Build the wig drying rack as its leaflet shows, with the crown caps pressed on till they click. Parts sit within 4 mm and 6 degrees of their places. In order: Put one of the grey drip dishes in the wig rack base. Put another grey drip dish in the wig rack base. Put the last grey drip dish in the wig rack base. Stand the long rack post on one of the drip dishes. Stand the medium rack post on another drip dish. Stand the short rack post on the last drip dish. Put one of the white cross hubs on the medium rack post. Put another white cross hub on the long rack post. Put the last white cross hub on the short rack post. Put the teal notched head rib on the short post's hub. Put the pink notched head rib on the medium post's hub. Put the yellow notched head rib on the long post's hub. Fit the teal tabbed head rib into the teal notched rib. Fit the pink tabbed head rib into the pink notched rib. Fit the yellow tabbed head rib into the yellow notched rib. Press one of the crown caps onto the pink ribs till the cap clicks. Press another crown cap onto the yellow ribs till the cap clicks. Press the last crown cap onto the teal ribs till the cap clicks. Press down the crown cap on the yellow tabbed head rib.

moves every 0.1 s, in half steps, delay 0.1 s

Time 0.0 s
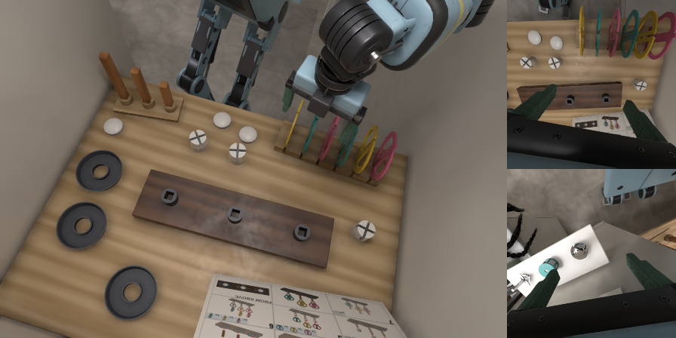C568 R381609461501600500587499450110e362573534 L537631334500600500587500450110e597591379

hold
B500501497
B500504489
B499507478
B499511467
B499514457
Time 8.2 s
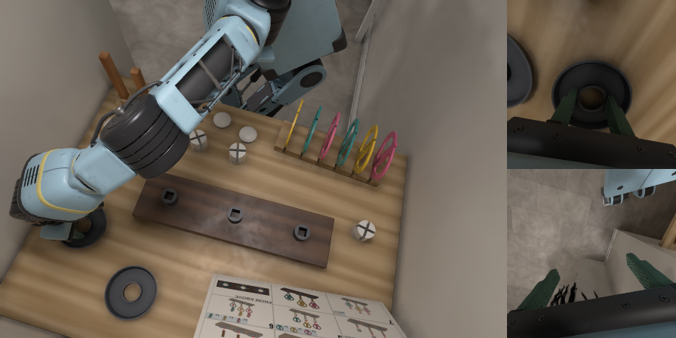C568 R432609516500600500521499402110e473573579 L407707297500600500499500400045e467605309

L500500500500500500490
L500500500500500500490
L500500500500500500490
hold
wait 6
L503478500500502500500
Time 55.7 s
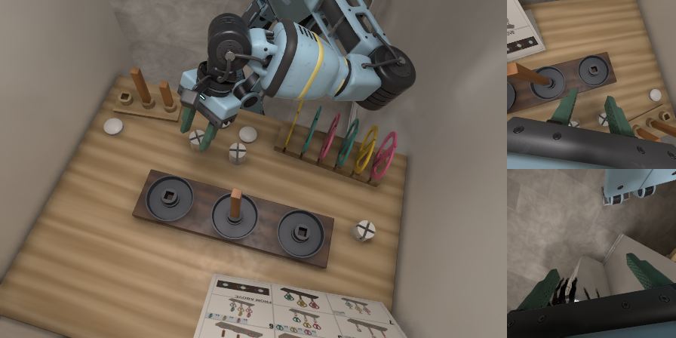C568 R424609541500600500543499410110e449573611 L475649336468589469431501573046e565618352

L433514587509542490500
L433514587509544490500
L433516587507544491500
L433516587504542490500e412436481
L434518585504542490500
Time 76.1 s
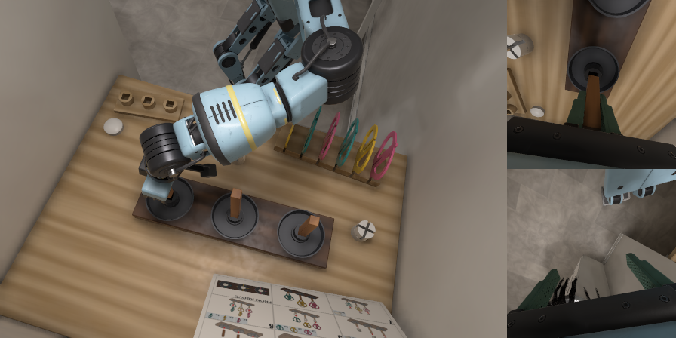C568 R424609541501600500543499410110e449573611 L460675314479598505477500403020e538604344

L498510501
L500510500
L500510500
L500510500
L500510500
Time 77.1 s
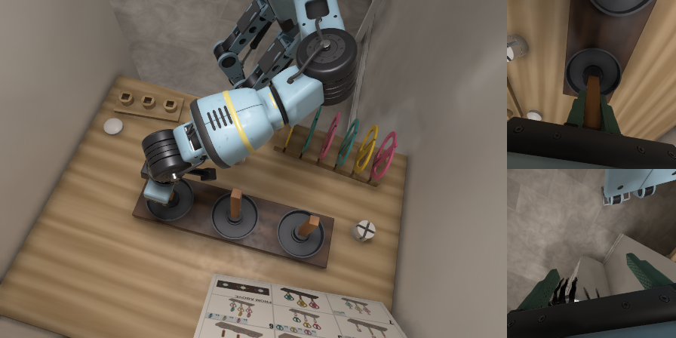C568 R424609541500600500543499409110e449573611 L460680314479598505477500403020e537604344

L500514500
L500510500
L500510500
L500510500
L500510500
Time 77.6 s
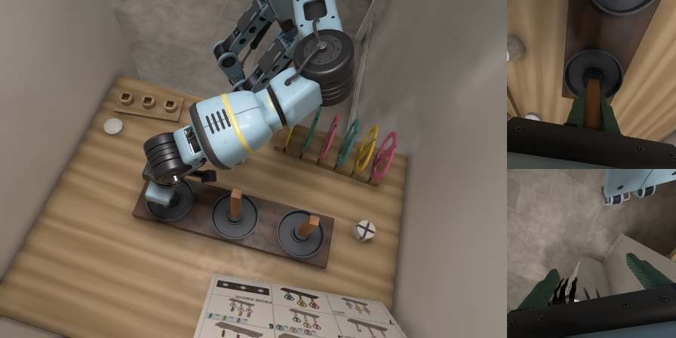C568 R424609541501600500543499410110e449573611 L460684314479598505477500403020e536605344

L500510500
L500510500
L500510500
L500510500
L500508500
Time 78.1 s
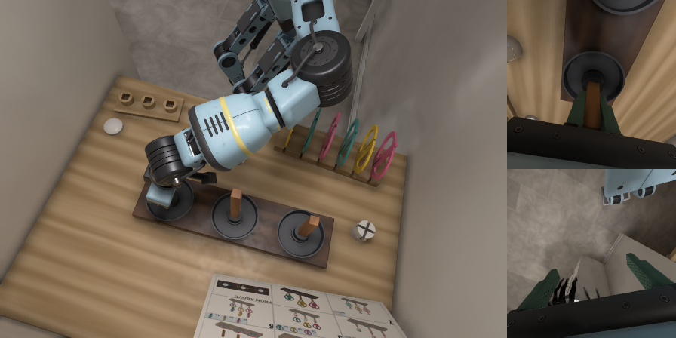C568 R424609541501600500543499410110e449573611 L460687314479598505477500403020e535606344

L500508500
L500508500
L502508499
L500500500
hold
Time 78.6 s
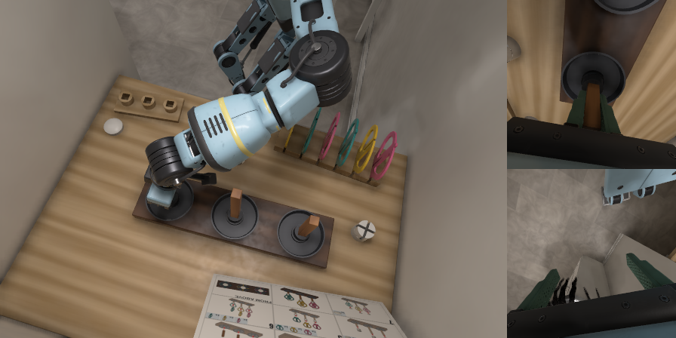C568 R424610541501600500543499409110e449573611 L460687314479598505477500403020e535606344

hold
hold
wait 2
L500500500500500500521
L502502499
hold
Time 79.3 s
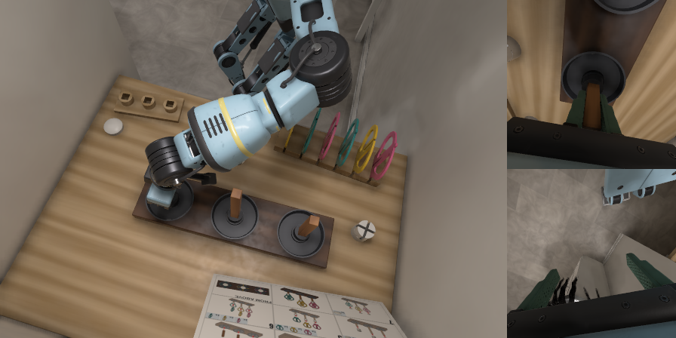C568 R424609541501600500543499410110e449573611 L460687314479598505477500403041e535606344

hold
hold
hold
L500476500500500500528
L500450500
L500424500
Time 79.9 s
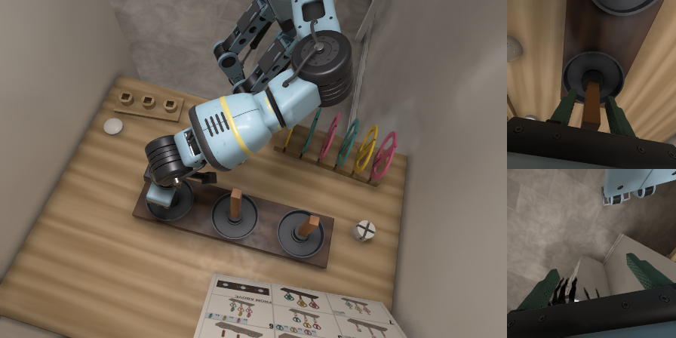C568 R424609541501600500543499410110e449573611 L460682314479598505477500403062e536605344

L507414506
L531434528499500494500
L563468551498498490500
L578500565497496488500
L581524568499496487500
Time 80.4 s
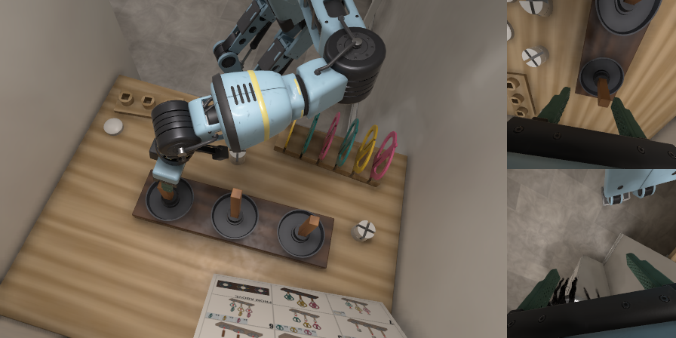C568 R424609541501600500543499410110e449573611 L471669323485599503478499402069e552607347

L580538566499498487500
L580546566499498487500
L575548564500498489500e563544532
L574550562500498489500e559540536
L573548560500498489500e555534537
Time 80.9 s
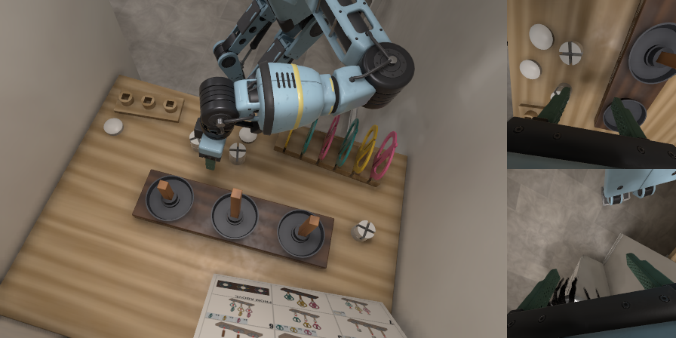C568 R424609541500600500543499410110e449573611 L494681342496600500481500402069e570621355

L561546552499498492500e545528535
L544546536499498494500
L521540519500498496500
L507524506
L500508500
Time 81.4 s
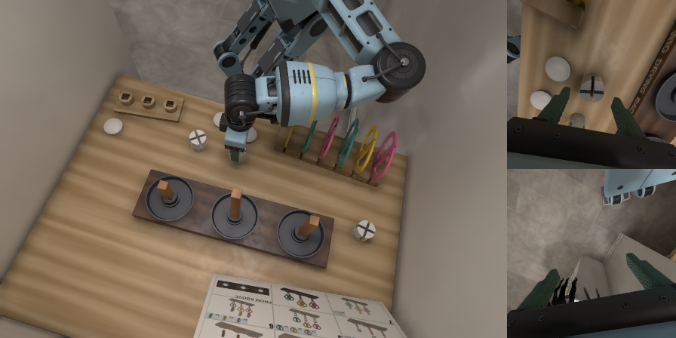C568 R424609541501600500543499409110e449573611 L502691349500600500482500402069e577625361

hold
hold
L500512500
L500524500
L500526500
L500524500
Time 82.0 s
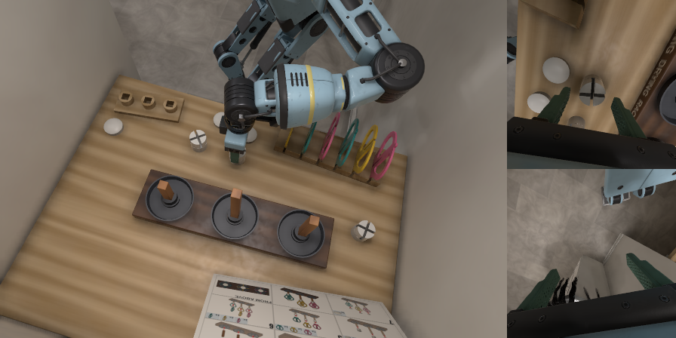C568 R424609541501600500543499410110e449573611 L502694349500600500482500402069e576625360

L498514501
hold
L500500500
hold
L500502500
L500518500
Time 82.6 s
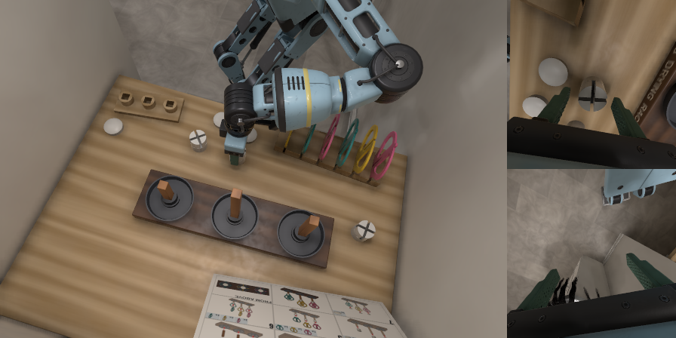C568 R424609541501600500543499409110e449573611 L502697349500600500482500402069e576625360

L500532500
L500536500
L500534500
L500520500
hold
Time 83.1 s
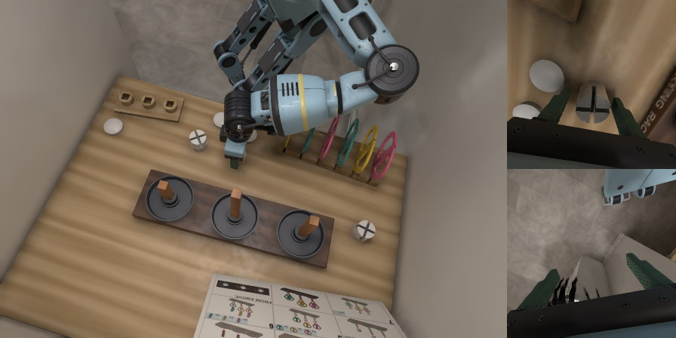C568 R424609541501600500543499409110e449573611 L502705349500600500482500402069e573623358

L500500500
hold
L500500500500500500460
L500500500500500500460
L500500500500500500460
L500500500500500500460
